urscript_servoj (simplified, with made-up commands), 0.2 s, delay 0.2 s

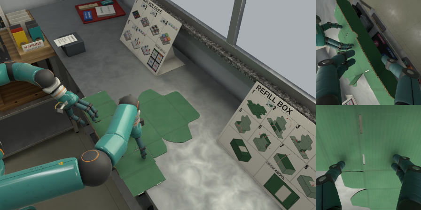R joints 112 46 -88 73 95 -76 -38, 615 -120 23, 4 0 -100, 2 100 0, 112, tips 0 -65 145, 12 64 147, -12 64 147. L joints 68 55 -36 128 59 -75 29, 491 57 84, 40 -49 -77, -56 54 -63, 62, tips 0 40 145, 12 -39 146, -12 -39 147. Torso joints 387. Base. Camera 333 -738 948, 37 59 -72, 84 -54 0
right: servoj([1.9549, 0.8030, -1.5421, 1.2723, 1.6618, -1.3226, -0.6677])
right: rq_move(29)
right: set_thumb([0.000, -0.065, 0.145])
right: set_index([0.012, 0.064, 0.147])
right: set_middle([-0.012, 0.064, 0.147])
left: servoj([1.1879, 0.9551, -0.6197, 2.2262, 1.0321, -1.3072, 0.5047])
left: rq_move(130)
left: set_thumb([0.000, 0.040, 0.145])
left: set_index([0.012, -0.039, 0.146])
left: set_middle([-0.012, -0.039, 0.147])
set_torso([0.387])
set_base([0.000, 0.000, 0.0000])

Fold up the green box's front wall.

right: servoj([1.9422, 0.7950, -1.5347, 1.2413, 1.6625, -1.3226, -0.6877])
right: rq_move(27)
right: set_thumb([0.000, -0.066, 0.145])
right: set_index([0.012, 0.063, 0.147])
left: servoj([1.2178, 0.9113, -0.6422, 2.2051, 1.0128, -1.3115, 0.5044])
left: rq_move(123)
left: set_thumb([0.000, 0.042, 0.145])
left: set_index([0.012, -0.041, 0.146])
left: set_middle([-0.012, -0.041, 0.147])
set_base([0.000, 0.000, -0.0001])
